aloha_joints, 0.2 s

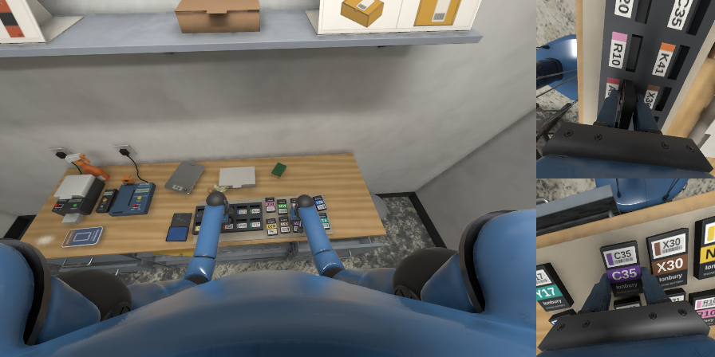R joints -7 -2 83 0 -81 8, 411 -176 27, 0 0 -100, 2 100 0, 51. L joints -5 -2 91 0 -89 -84, 423 186 73, 0 0 -100, 100 2 0, 29. Torso joints 835. Base. Camera 100 -4 947, 54 -3 -84, -6 -100 0
[-0.089, -0.029, 1.593, -0.003, -1.562, -1.466, 0.31, -0.116, -0.032, 1.448, 0.003, -1.419, 0.140, 0.55, 0.835, 0.000, 0.000, 0.000]

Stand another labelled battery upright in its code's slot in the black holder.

[-0.089, -0.034, 1.644, -0.003, -1.609, -1.466, 0.31, -0.117, -0.039, 1.488, 0.002, -1.451, 0.140, 0.51, 0.835, 0.000, 0.000, 0.000]
